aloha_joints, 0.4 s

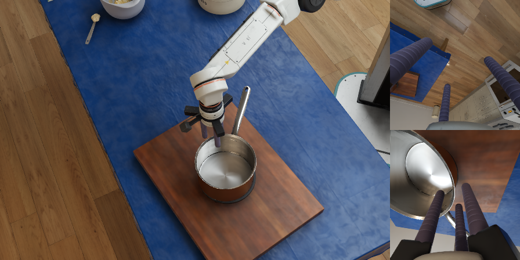R joints 123 35 6 39 134 93 -59, 726 -596 157, 8 7 -99, 12 -99 -6, 43. L joints 143 38 63 94 89 120 -172, 549 171 362, 1 0 -100, 0 100 0, 116. Torso joints 690. Camera 1387 -354 1431, -45 -21 -87, -33 94 -5
[2.495, 0.658, 1.108, 1.635, 1.556, 2.087, -3.002, 1.00, 2.140, 0.604, 0.113, 0.680, 2.344, 1.619, -1.024, 0.37, 0.690]

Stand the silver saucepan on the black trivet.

[2.495, 0.658, 1.108, 1.635, 1.556, 2.087, -3.003, 1.00, 2.234, 0.610, 0.077, 0.636, 2.259, 1.781, -1.119, 0.60, 0.690]
